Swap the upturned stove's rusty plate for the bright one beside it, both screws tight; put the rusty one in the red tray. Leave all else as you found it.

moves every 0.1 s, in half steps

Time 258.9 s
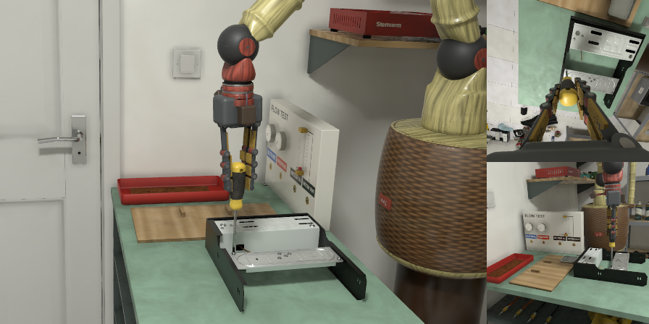C516 R504599556504600498591497541031e573465599

R503506503500620500500
R501506504500622500500
R503506503500622500500
R503506505499622502500
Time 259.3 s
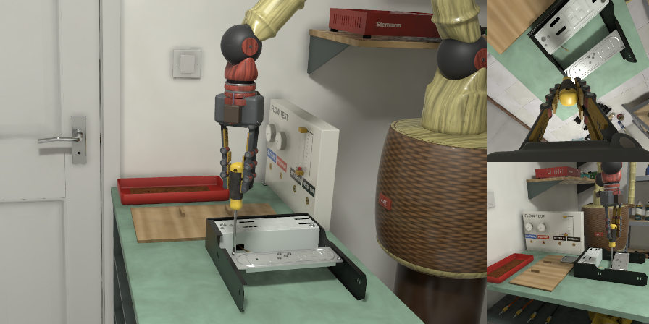C516 R503599556502600496590497457031e573464600

R505506505500622502500
R503506503500622502500
R503506503500622500500
R503506505499622502500
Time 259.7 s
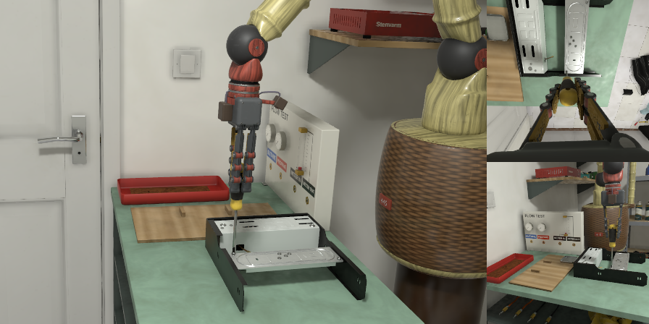C516 R503600556498600496524497403031e575463600

R505506505499622502500
R505506503500620502500
R503506503500620500500
R503506503500622500500
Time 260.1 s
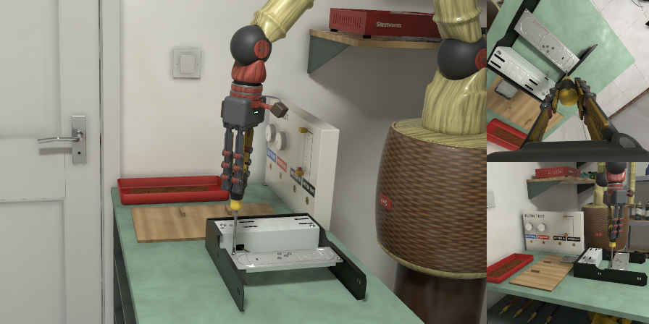C516 R504600556496600500442497419031e576463598

R503506503498622500500
R503506503500622502500
R503506503499622502500
R503506503499622502500
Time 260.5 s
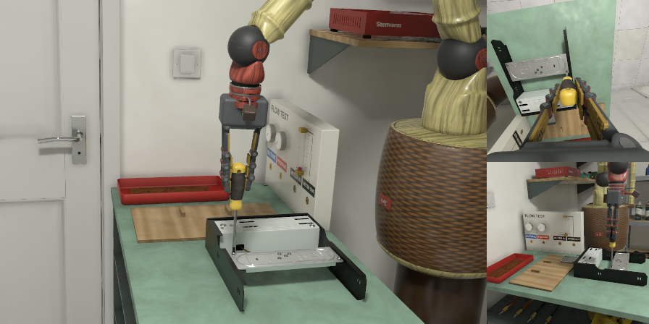C516 R503600556497600504400497493031e575464597

R503506503499622502500
R503506503500622502500
R503506503500614502500
R503506503499572502500
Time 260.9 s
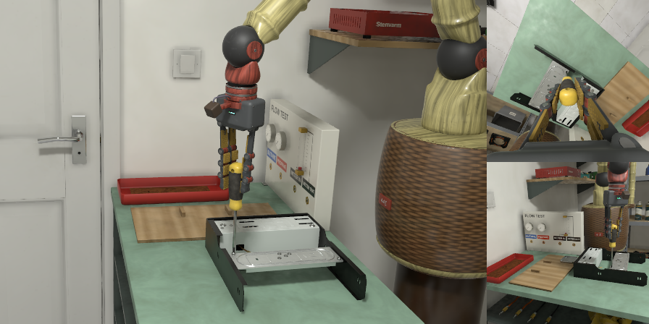C516 R503600556501600505426497567031e574466596

R503506505499528502500
hold
hold
R503494503500502500500
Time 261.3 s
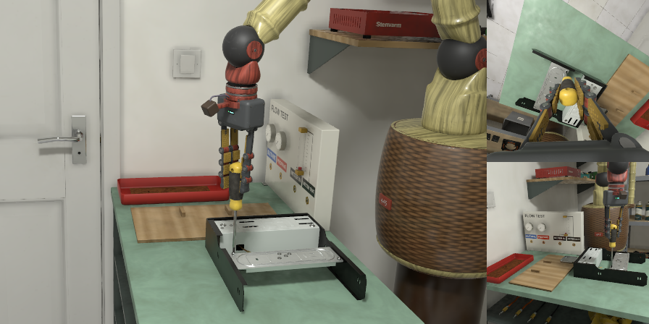C516 R503600556501600505430497571031e574466596

R503484503500494500500
R503482503500454500500
R503486503500408500500
R505494503500384500500
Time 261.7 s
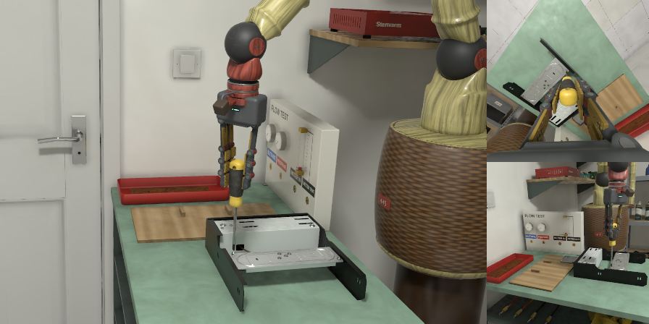C516 R503598556498600505406497534031e575464597

R505496503498380500500
R503496503500382500500
R501496504500382500500
R501496504500380498500
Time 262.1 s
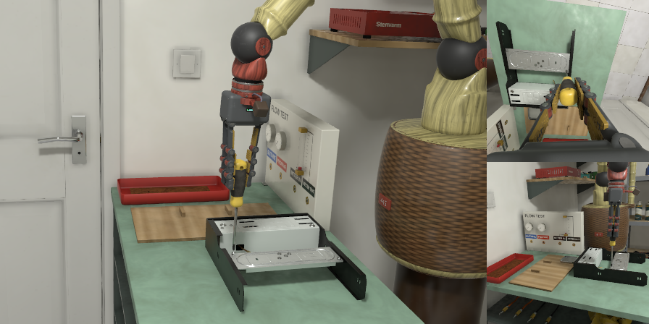C516 R504598556495600502413497450031e577462598

R503496503500380498500
R501496504500382500500
R501496504500382500500
R501496504500380500500
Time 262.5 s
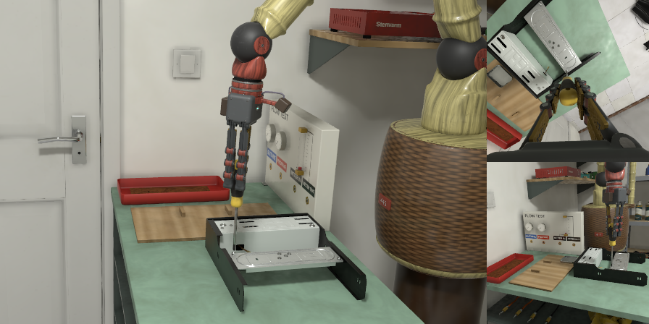C516 R504598556496600498482497402031e577461599

R501496504500380500500
R501496504500380500500
R501496504500380500500
R500496502500380500500
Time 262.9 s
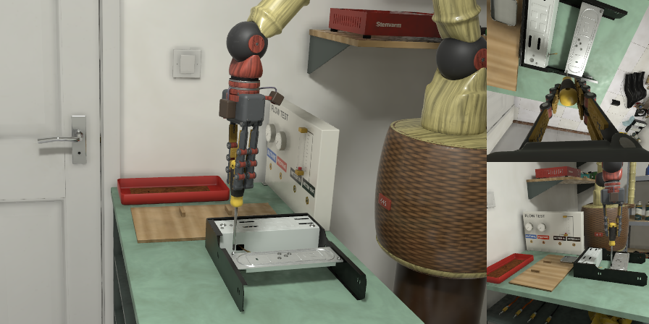C516 R504598556499600496564497423031e576462600

R500496502500380500500
R503496503500380500500
R503496503500382500500
R501496504500382500500
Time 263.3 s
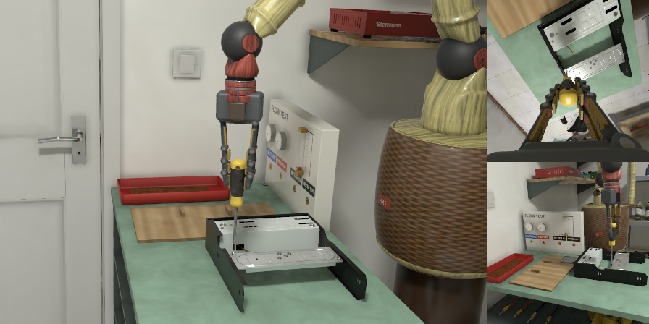C516 R504598556503600497600497499031e574463600

R500496502500380500500
R500496502500380500500
R502498501500388500500
R502506501500430500500
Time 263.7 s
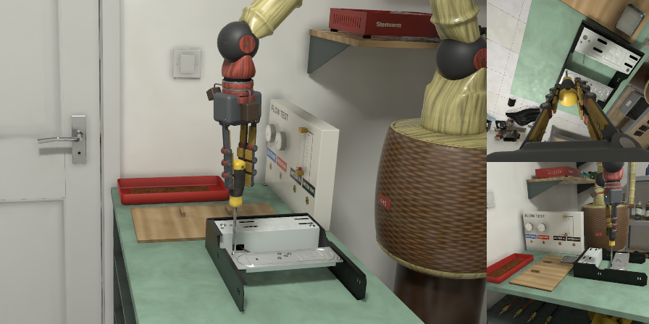C516 R503598556505600500569497573031e573464599

R503516503500482500500
R503512503500544500500
R501504504500592500500
R503504503500616500500
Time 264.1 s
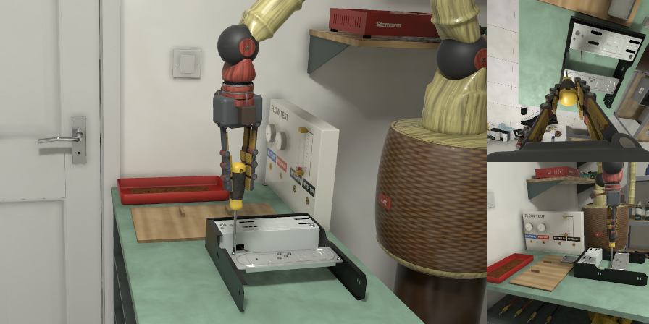C516 R503600556504600499586497550031e572465599

R503504505500620500500
R503504505500620502500
R503504505500622502500
R503504503500622502500
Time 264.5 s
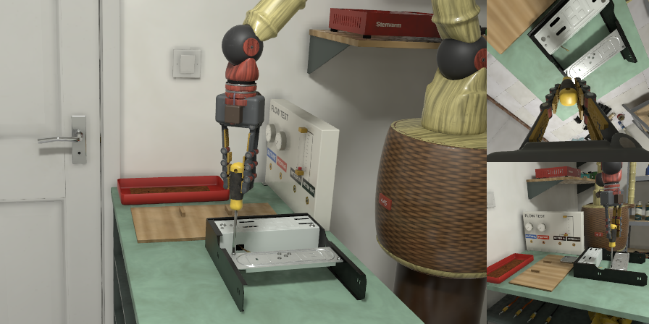C516 R504600556501600496590497457031e574464600

R503504503500622500500
R503504503500622500500
R503504505499622502500
R503504505499622502500
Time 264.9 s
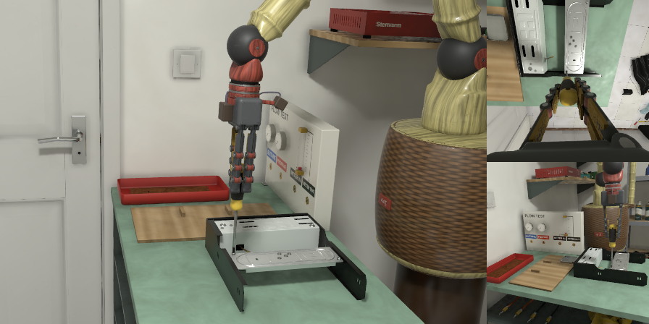C516 R504600556498600496535497406031e575463600

R503504503500622502500
R503504503500620500500
R503504503500620500500
R503504503500622502500
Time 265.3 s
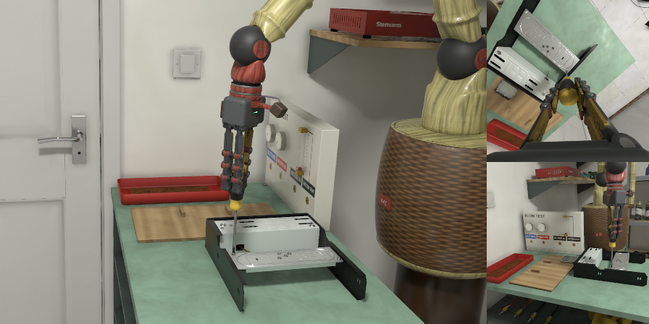C516 R503600556496600500442497419031e576463599

R503504503500622502500
R503504503500622502500
R503504505499622502500
R503504505499622502500
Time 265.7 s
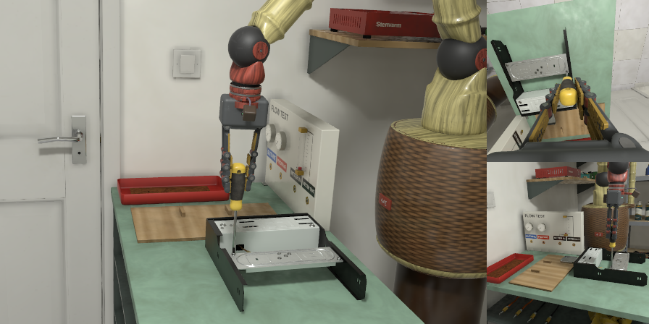C516 R504600556497600503400497493031e575464597

R503504503500622502500
R502504501500622500500
R503504503500612502500
R503504503499572502500
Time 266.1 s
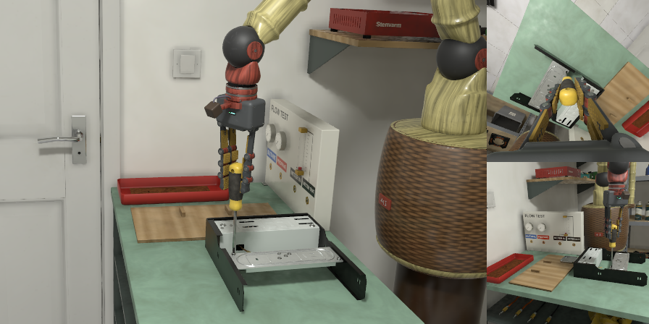C516 R503600556500600505426497567031e574465596

R503504503499530502500
hold
hold
R501504504500500500500
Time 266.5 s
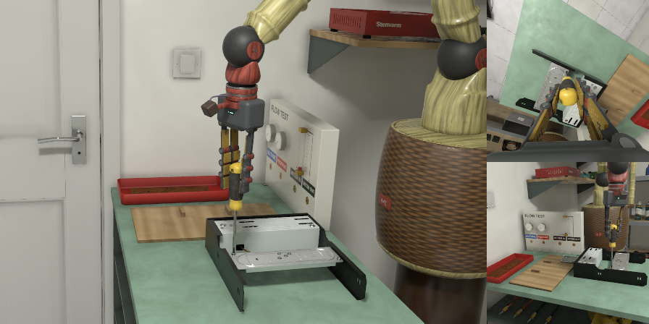C516 R503600556501600505430497571031e574466596

hold
hold
hold
hold
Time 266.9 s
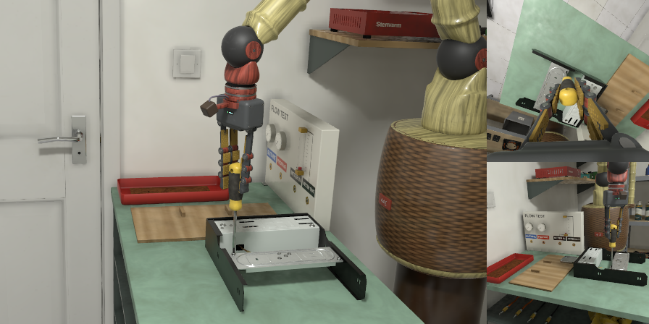C516 R503600556501600505430497571031e573466596

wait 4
R503494503
R503484505499494502500
R503482503499452502500
R503486503500408500500
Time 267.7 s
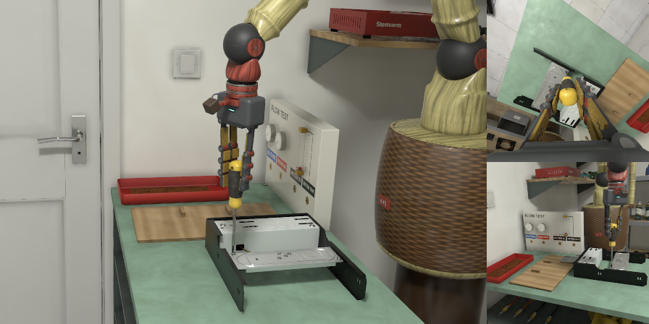C516 R503598556499600504421497561031e575464597

R505494505502386500500
R503496503500382500500
R502496501500380498500
R503496503500380498500
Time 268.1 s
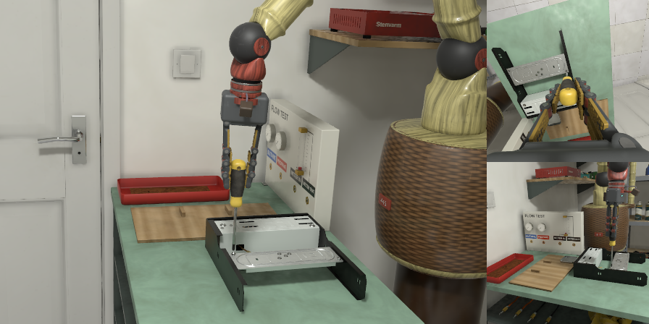C516 R504598556496600503402497480031e576463598

R503496503500382500500
R503496505500382500500
R501496504500380500500
R501496504500380498500
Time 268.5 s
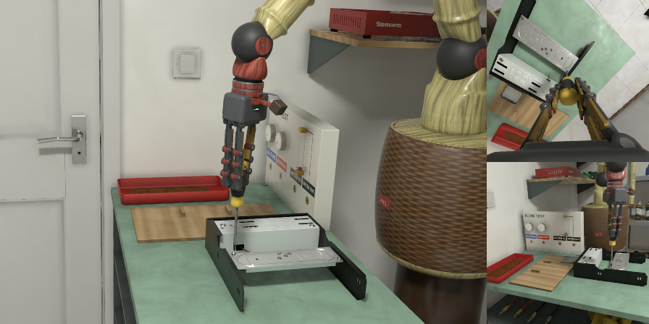C516 R504598556495600500442497418031e577461599

R501496504500380498500
R501496504500380500500
R500496502498380500500
R500496502500380500500
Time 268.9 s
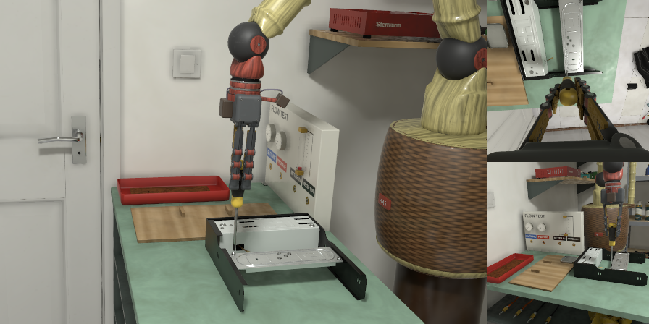C516 R504598556498600496536497407031e576462600

R501496504500382500500
R501496504500382500500
R501496504500380500500
R501496504500380500500
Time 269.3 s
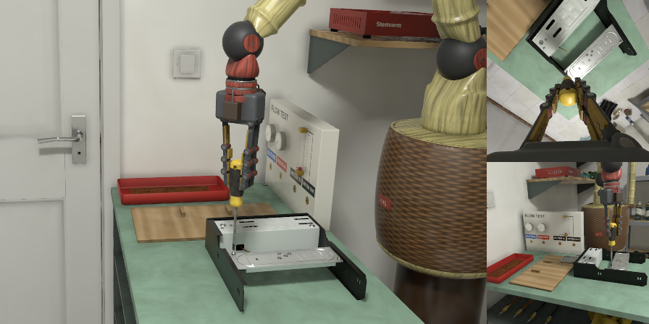C516 R503598556502600496595497467031e574463600

R503496503500380500500
R500496502498380500500
R502496501500380500500
R502498501500390500500
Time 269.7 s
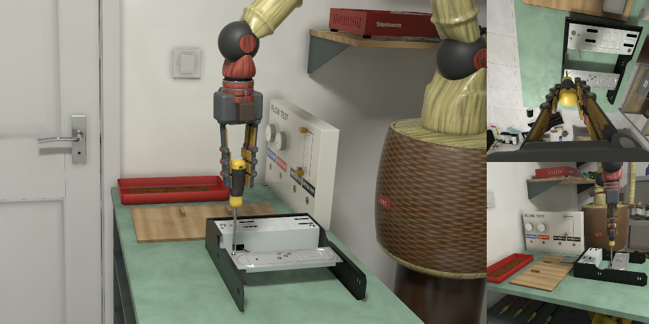C516 R503598556504600499585497552031e573464599

R502506501500430500500
R500516502500480500500
R501512504500544500500
R503506505500592500500
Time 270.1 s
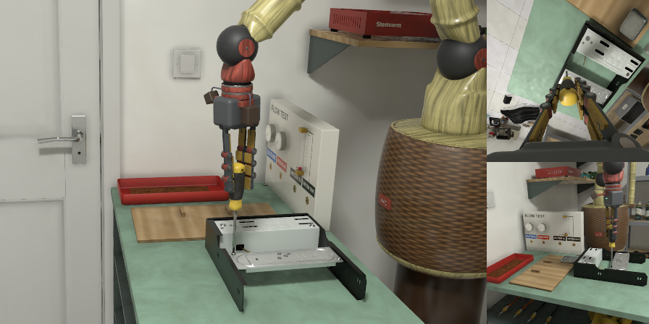C516 R503600556505600500575497566031e572466598

R503504505500616502500
R503506503500620500500
R503504503500622500500
R503504503500622502500
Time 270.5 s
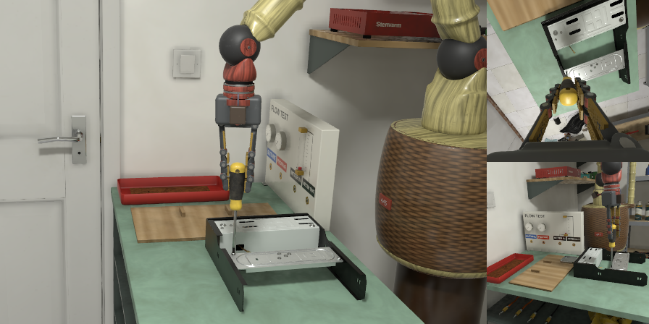C516 R503600556503600496599497488031e573465599

R503504505500622502500
R503504505499622502500
R503506505499622502500
R503506503500622502500
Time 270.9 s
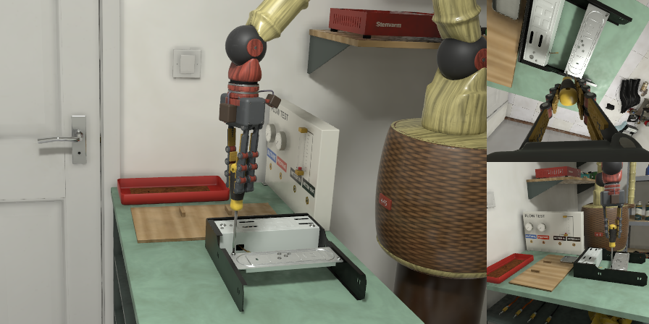C516 R504600556499600495554497416031e575463600

R503504503500622500500
R503504503500622500500
R503504503500620502500
R503504503500620502500
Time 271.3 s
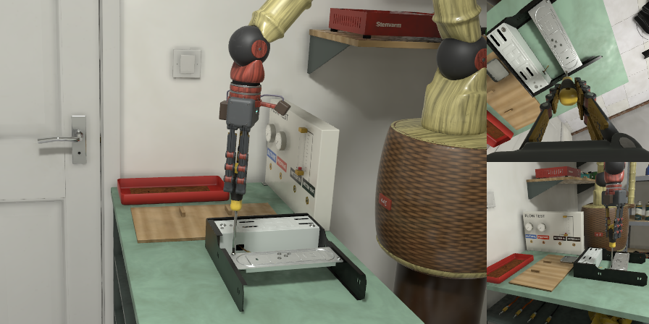C516 R504600556496600498471497404031e575463599

R503504503500622502500
R503504505500622502500
R503504505500622502500
R503504505500622502500
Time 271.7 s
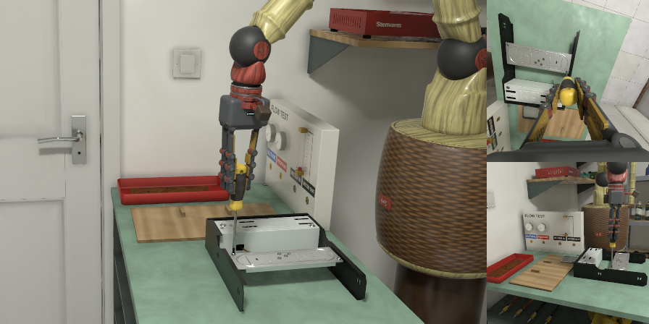C516 R504600556496600502408497461031e575464598

R503504505500622502500
R503504503500622502500
R501504504500622500500
R501504504500612500500
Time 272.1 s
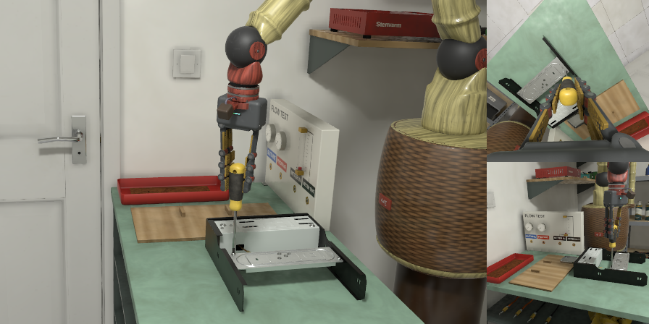C516 R503600556499600504411497546031e574465597

R503504503500572502500
R505504505500530502500
hold
hold
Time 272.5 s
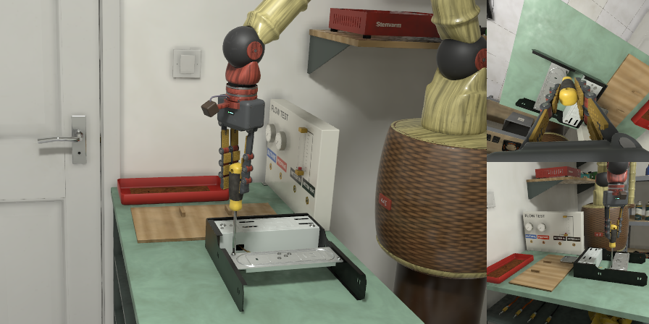C516 R503600556500600504430497571031e574465597

hold
hold
R503494503e490498492
R503484503500492500500
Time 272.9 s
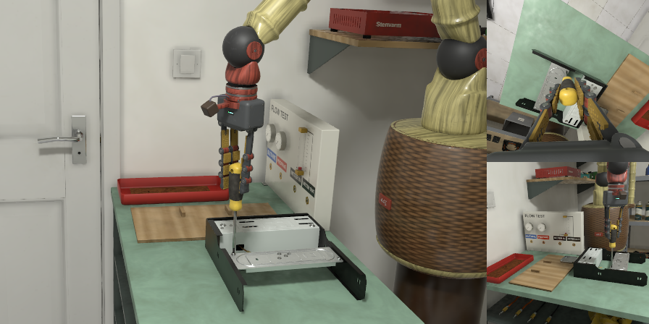C516 R503600556500600504430497571031e574465596

R501482504500454500500
R503492505500414500500
R505494503500392500500
R505494503500386500500
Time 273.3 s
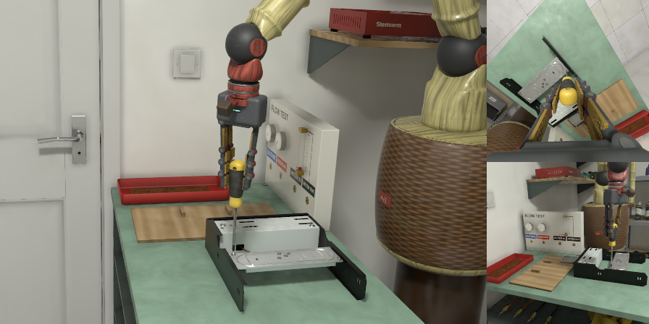C516 R504598556498600504404497527031e575462597

R503494503500386500500
R501496504500388500500
R501496504500388498500
R503498503500394498500
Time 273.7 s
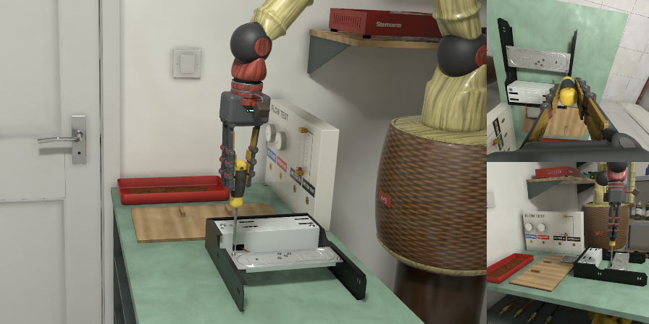C516 R504598556496600502415497447031e576461598

R500506502500432500500
R501516504500482500500
R502512501500542500500
R503504503500588500500
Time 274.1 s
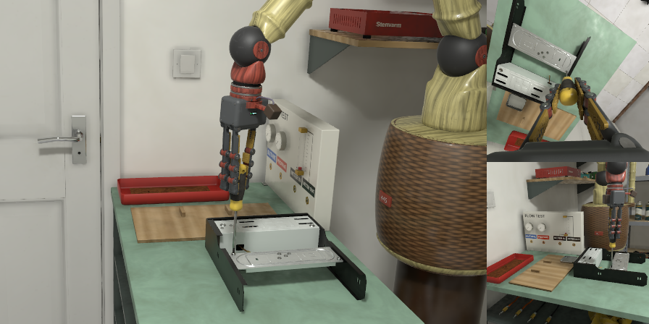C516 R503600556496600501426497433031e575462598

R503506503500610502500
R503506503500614500500
R503506503500616500500
R503506503500616500500
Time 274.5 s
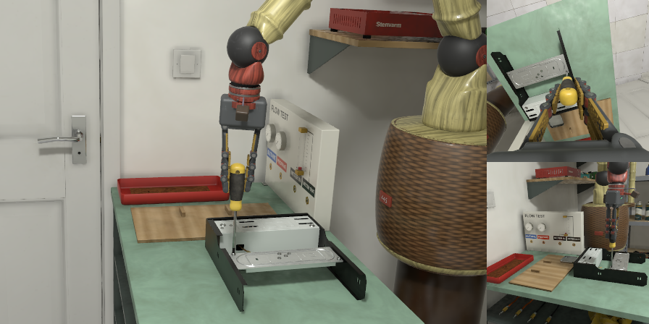C516 R503600556498600504400497507031e574464596

R503506503500616502500
R503506503500608502500
R503506503500570502500
hold
